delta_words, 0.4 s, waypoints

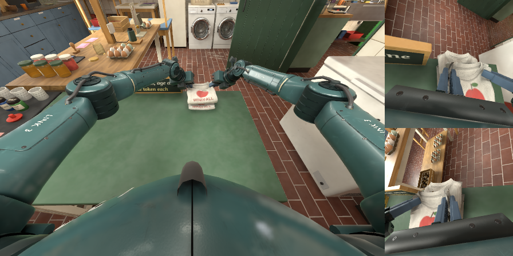R 109 389 636, -47 69 55, 88 37 28, 7. L -15 391 632, 35 73 58, 94 -28 -21, 6. Base. Head 0 50. Camera 462, 0 77 64, 100 0 0

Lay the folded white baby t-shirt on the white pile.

R down 1 away 5 tipaway 1 close 1 L right 1 away 4 tipaway 1 ccw 1 tipleft 1 open 1 B500500500
